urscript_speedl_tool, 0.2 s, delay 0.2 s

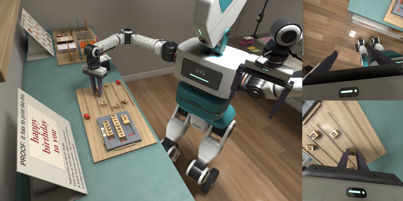R -283 734 966, 0 100 -1, -92 0 39, 29. L 366 444 538, 0 100 0, -77 0 64, 128. Base. Camera 779, 3 63 77, 100 -5 0

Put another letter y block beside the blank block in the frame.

speedl(in_tool([0.081, -0.141, -0.074, 0.01, -0.01, -0.41]), a=5) # right
rq_move(253) # right
speedl(in_tool([0.000, 0.000, 0.000, 0.00, 0.00, 0.00]), a=5) # left
rq_move(0) # left
set_base([0.000, 0.000, 0.00])
